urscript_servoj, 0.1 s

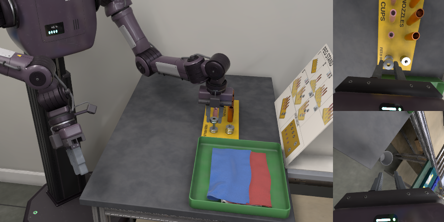R joints 101 46 -117 107 -52 -26 55, 575 -194 943, 53 0 -85, 85 0 53, 31. L joints 28 13 -5 81 25 -113 106, 559 323 896, -6 6 -100, 75 67 0, 29. Torso joints 760. Base. Camera 1357 -510 1604, -68 53 -51, 62 79 -1
servoj([1.7580, 0.8040, -2.0413, 1.8610, -0.9073, -0.4493, 0.9653]) # right
rq_move(182) # right
servoj([0.4884, 0.2195, -0.0791, 1.4053, 0.4312, -1.9746, 1.8554]) # left
rq_move(188) # left
set_torso([0.760])
set_base([0.000, 0.000, 0.0000])

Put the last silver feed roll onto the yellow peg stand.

servoj([1.7582, 0.8045, -2.0413, 1.8619, -0.9074, -0.4496, 0.9655]) # right
servoj([0.4865, 0.2172, -0.0774, 1.3996, 0.4320, -1.9664, 1.8535]) # left
rq_move(255) # left
